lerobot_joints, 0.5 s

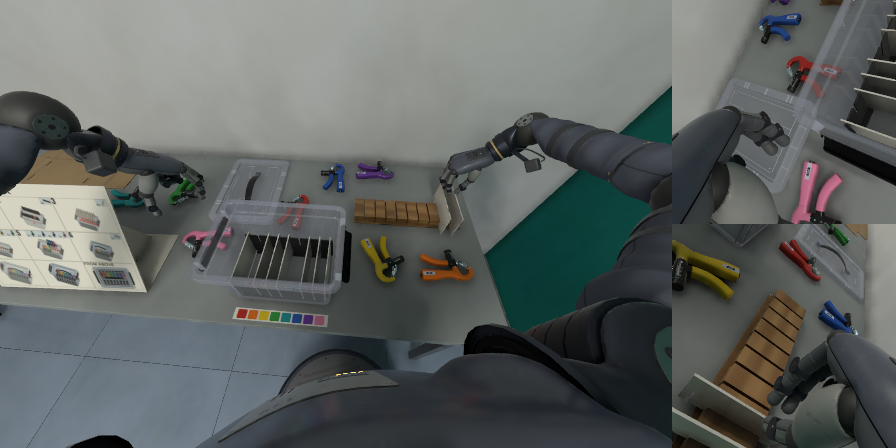R joints 88 71 -105 66 136 -70 -91, 511 -475 133, 1 1 -100, 31 95 1, 8, tips 15 29 125, 21 52 125, 4 52 124, -10 40 66, -21 39 59. L joints 84 58 -76 100 93 -74 -10, 532 244 245, -11 15 -98, -61 77 19, 75, tips 15 -2 124, 24 -92 125, 6 -92 125, -10 -40 66, -21 -39 59. Torso joints 679. Base. Camera 121 -17 621, 57 -14 -81, -24 -97 0
{"right_j1.pos": 88.1, "right_j2.pos": 70.9, "right_j3.pos": -105.4, "right_j4.pos": 66.0, "right_j5.pos": 136.2, "right_j6.pos": -69.8, "right_j7.pos": -90.6, "right_grip.pos": 8, "right_thumb_x.pos": 15.3, "right_thumb_y.pos": 29.5, "right_thumb_z.pos": 124.9, "right_index_x.pos": 21.2, "right_index_y.pos": 51.9, "right_index_z.pos": 124.6, "right_middle_x.pos": 4.2, "right_middle_y.pos": 52.1, "right_middle_z.pos": 123.5, "right_ring_x.pos": -9.8, "right_ring_y.pos": 40.4, "right_ring_z.pos": 66.0, "right_little_x.pos": -21.4, "right_little_y.pos": 39.0, "right_little_z.pos": 59.4, "left_j1.pos": 84.1, "left_j2.pos": 57.9, "left_j3.pos": -75.6, "left_j4.pos": 100.4, "left_j5.pos": 92.8, "left_j6.pos": -73.9, "left_j7.pos": -10.2, "left_grip.pos": 78, "left_thumb_x.pos": 14.7, "left_thumb_y.pos": -1.6, "left_thumb_z.pos": 124.2, "left_index_x.pos": 23.7, "left_index_y.pos": -91.8, "left_index_z.pos": 125.1, "left_middle_x.pos": 6.2, "left_middle_y.pos": -91.6, "left_middle_z.pos": 125.4, "left_ring_x.pos": -9.8, "left_ring_y.pos": -40.2, "left_ring_z.pos": 66.2, "left_little_x.pos": -21.5, "left_little_y.pos": -39.2, "left_little_z.pos": 59.4, "t1.pos": 678.5, "forward.pos": 0.0, "left.pos": 0.0, "turn_left.pos": 0.0}

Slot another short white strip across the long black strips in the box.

{"right_j1.pos": 84.4, "right_j2.pos": 68.5, "right_j3.pos": -107.8, "right_j4.pos": 62.8, "right_j5.pos": 139.4, "right_j6.pos": -66.7, "right_j7.pos": -94.8, "right_grip.pos": 14, "right_thumb_x.pos": 15.3, "right_thumb_y.pos": 32.5, "right_thumb_z.pos": 124.9, "right_index_x.pos": 24.2, "right_index_y.pos": 60.9, "right_index_z.pos": 125.6, "right_middle_x.pos": 6.2, "right_middle_y.pos": 61.1, "right_middle_z.pos": 125.5, "right_ring_x.pos": -9.9, "right_ring_y.pos": 40.5, "right_ring_z.pos": 65.8, "right_little_x.pos": -20.9, "right_little_y.pos": 38.9, "right_little_z.pos": 59.9, "left_j1.pos": 83.9, "left_j2.pos": 58.0, "left_j3.pos": -75.7, "left_j4.pos": 100.5, "left_j5.pos": 92.6, "left_j6.pos": -73.6, "left_j7.pos": -10.2, "left_grip.pos": 78, "left_thumb_x.pos": 14.8, "left_thumb_y.pos": -2.2, "left_thumb_z.pos": 125.0, "left_index_x.pos": 23.5, "left_index_y.pos": -91.4, "left_index_z.pos": 125.9, "left_middle_x.pos": 6.1, "left_middle_y.pos": -91.8, "left_middle_z.pos": 125.4, "left_ring_x.pos": -9.8, "left_ring_y.pos": -40.2, "left_ring_z.pos": 66.3, "left_little_x.pos": -21.2, "left_little_y.pos": -39.2, "left_little_z.pos": 59.7, "t1.pos": 680.9, "forward.pos": -0.1, "left.pos": 0.0, "turn_left.pos": 0.0}
